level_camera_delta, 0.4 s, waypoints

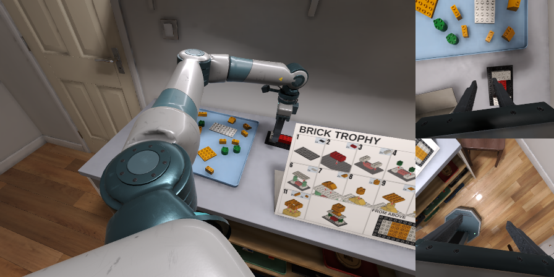R 463 338 -197, 0 100 0, 38 0 -93, 128. L 292 510 606, 0 100 0, 35 0 94, 46. Base. Head 68 41. Camera 585, 0 66 75, 100 0 0

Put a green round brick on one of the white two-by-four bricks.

R500500500500500500500 L336498472499491501501 B500500500
